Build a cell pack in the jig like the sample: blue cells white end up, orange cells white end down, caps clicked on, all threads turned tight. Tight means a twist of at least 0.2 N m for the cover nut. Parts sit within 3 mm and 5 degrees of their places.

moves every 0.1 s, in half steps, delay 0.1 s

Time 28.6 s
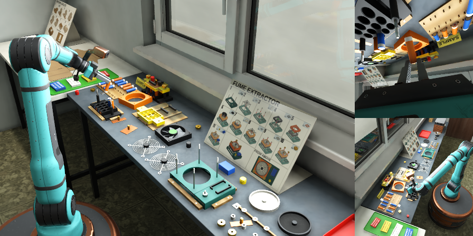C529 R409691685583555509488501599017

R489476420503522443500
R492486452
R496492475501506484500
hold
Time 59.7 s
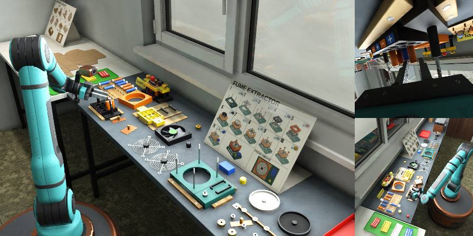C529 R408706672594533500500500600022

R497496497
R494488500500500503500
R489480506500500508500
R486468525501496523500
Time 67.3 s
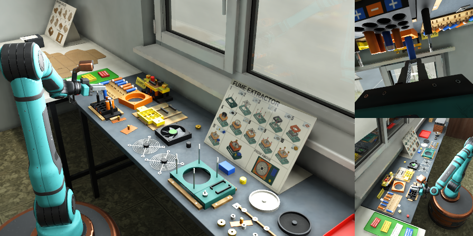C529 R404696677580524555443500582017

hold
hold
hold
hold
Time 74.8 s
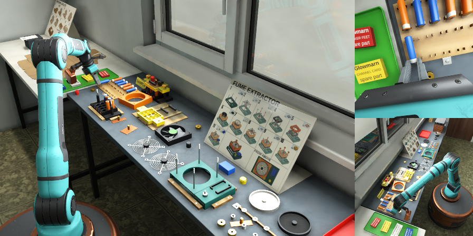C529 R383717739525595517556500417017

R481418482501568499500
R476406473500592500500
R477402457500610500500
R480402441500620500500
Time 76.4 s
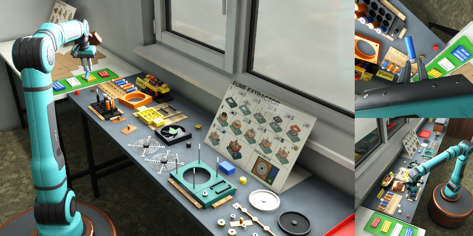C529 R382681698505598522401501517017

R537500436554582476500
R537502439548576471500
R540502439542574466500
R541504437538574462500
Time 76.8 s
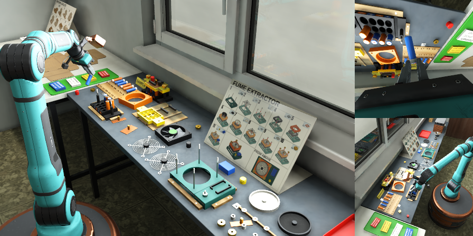C529 R389681688532585542420500560017

R544506437535576456500
R549512431532582448500
R553514424527588441500
R553516421523586437500
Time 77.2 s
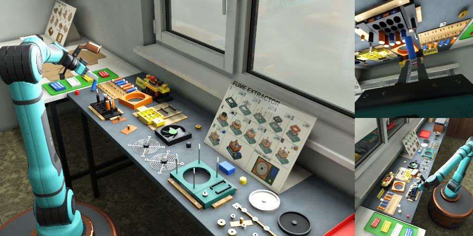C529 R397684677567566535454501589017

R546514426516578436500
R537512439509560446500
R525508455502542459500
R514504472502524474500
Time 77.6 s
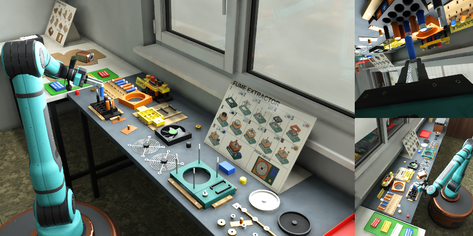C529 R405687666592538506493500600017

hold
R501496496500504494500
hold
hold
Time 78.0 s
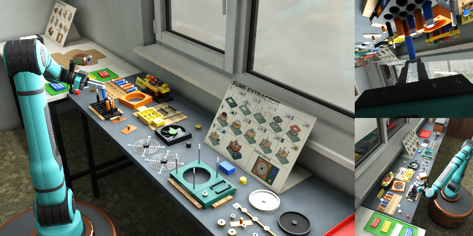C529 R406687664595530500500500600017

hold
R500508500
R500518500
R500534500
R499546499
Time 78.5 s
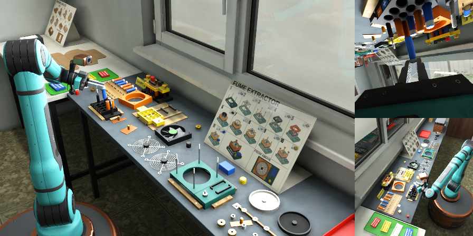C529 R406689664595530500501500600017

R500552497
R500552497
R500544497
R499536499500502500500
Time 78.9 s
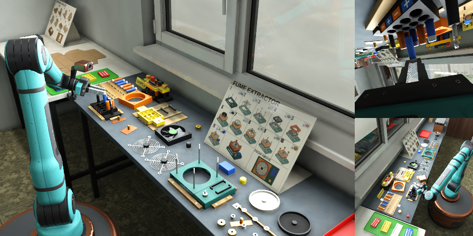C529 R406697664595530500500500600017

R499532499
R499528499
R498524496500500500500
R498520496
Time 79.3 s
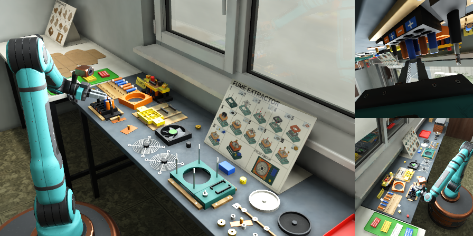C529 R406703664595530499501500600017

hold
hold
R499500499
hold
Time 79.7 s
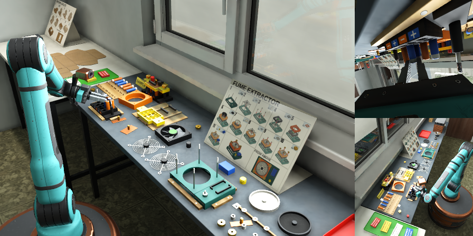C529 R406706664595530499501500600017

hold
R499498499500500500510
R500496497500500500506
hold
hold
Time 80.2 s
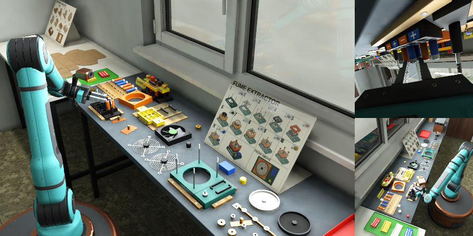C529 R406706664595530499501500600023

R496494499501500501500
R492486500500500506500
R488474510499500518500
R486460525500500538500
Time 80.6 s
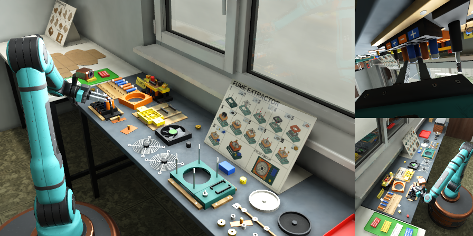C529 R406705664595531499501500600023

R488456546500492559500
R492462565499478575500
R496474578495458579500
R499486581490434573500
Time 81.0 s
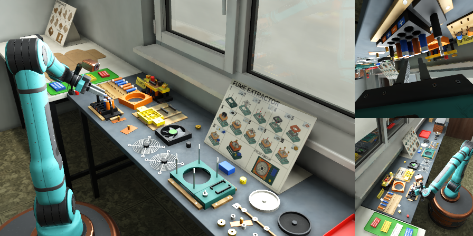C529 R404700670583556501498502600023

R500494574488418560500
R500500562486410547500
R501504552486410539500
R502506545483410533500
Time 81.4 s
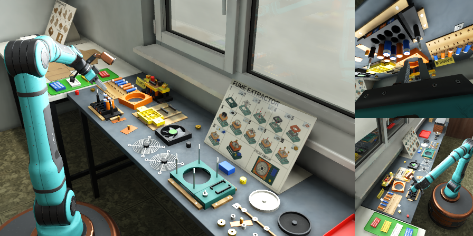C529 R404699682552583521459502591023

R502506540480412528500
R502508537476412524500
R501510534473410521500
R504512534467406518500
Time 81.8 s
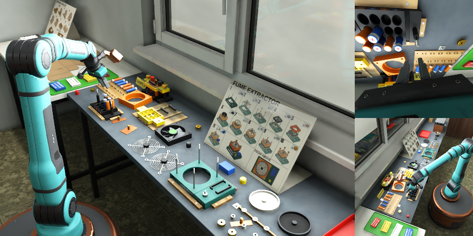C529 R404700689523593529420501560023

R507510534462400514500
R510512534458394508500
R516512533455390502500
R518512533455388496500
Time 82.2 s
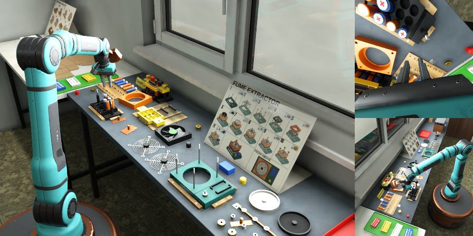C529 R406703695503599515400501509023

R524512533456388489500
R526512534458388481500
R530512535464388475500
R530512541472386474500
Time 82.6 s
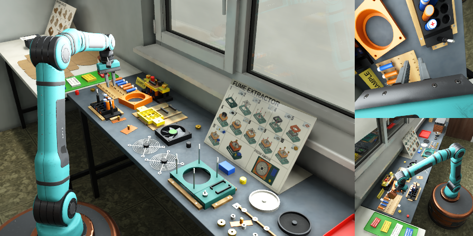C529 R409705701506600492414501448023

R533512547481384477500
R530512550489382482500
R531512552495380487500
R529512554498380493500
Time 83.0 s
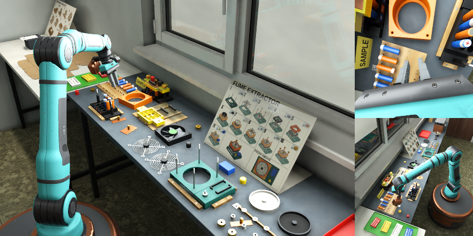C529 R414708709526596490464500407023

R528514553501382496500
R523516549501392499500
R520514540501410499500
R514512529501436499500
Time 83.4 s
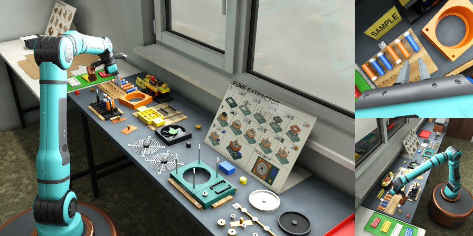C529 R419711719529595511535500406023

R508510518501460499500
hold
R501500501500492500500
hold
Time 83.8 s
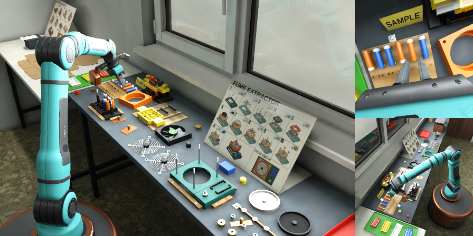C529 R421713722526595517556500417023

hold
hold
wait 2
R498510496500498500500
R498524496
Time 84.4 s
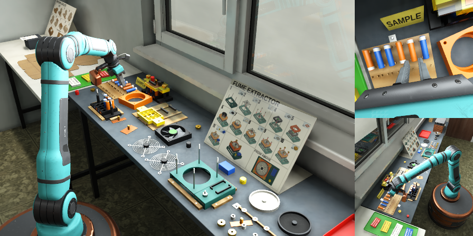C529 R421713722526595517556500417023

R498534496501496501500
R499536499
R499528499
R499520499500500500500
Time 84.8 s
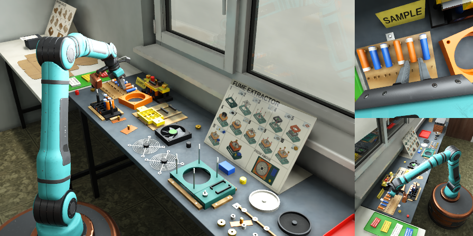C529 R421718722525595518558500418023

hold
hold
hold
R499502499500500500477
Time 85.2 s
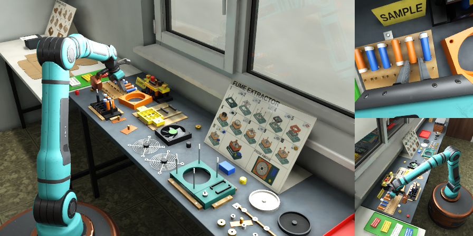C529 R421720722525595518558500418023

hold
R499502499
hold
R499498499
R499490499
R499478499500502500500
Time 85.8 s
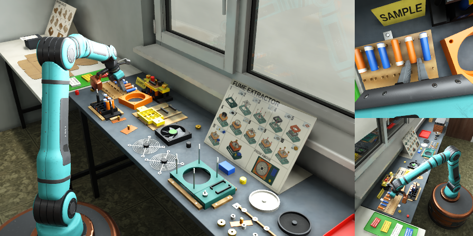C529 R421720722525595518558500418017

R499466499500504500500
R494456497500516500500
R493450496500536500500
R487444493500560500500
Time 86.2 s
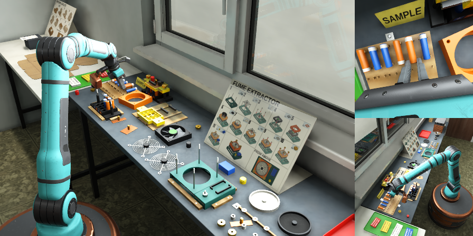C529 R421716722525595517555500417017

R482438487500584500500
R476436478501600499500
R472434469501612499500
R470436462499616499500
